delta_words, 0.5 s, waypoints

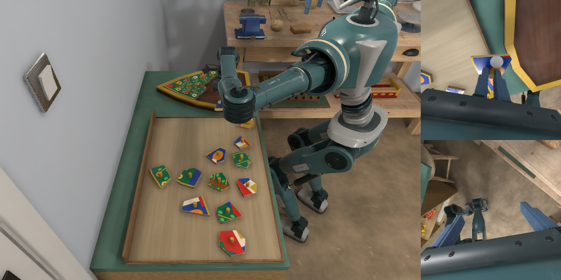R 494 511 1410, 0 100 0, 69 0 72, 110. L 59 707 926, -1 100 0, 56 0 83, 11. Base. Camera 801, 0 71 71, 100 0 0

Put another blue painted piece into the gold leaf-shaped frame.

R right 0 tipaway 0 L right 57 down 21 away 100 ccw 16 close 11 B500500500
